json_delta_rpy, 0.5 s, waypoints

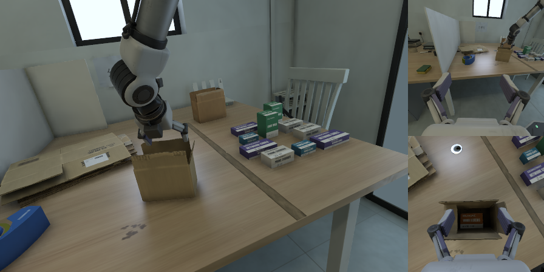R 703 -378 160, 23 -58 -78, -93 -36 -1, 87. L 609 355 256, 57 -82 -7, -82 -57 0, 96. Camera 385 55 369, 40 -83 -38, -91 -38 -13

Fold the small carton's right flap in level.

{"right": {"position": {"x": -29.4, "y": -12.4, "z": -15.0}, "rotation": {"roll": 0.0, "pitch": 0.3, "yaw": -0.2}}, "left": {"position": {"x": 0.2, "y": -0.4, "z": 0.1}, "rotation": {"roll": 0.1, "pitch": 0.0, "yaw": 0.0}}}
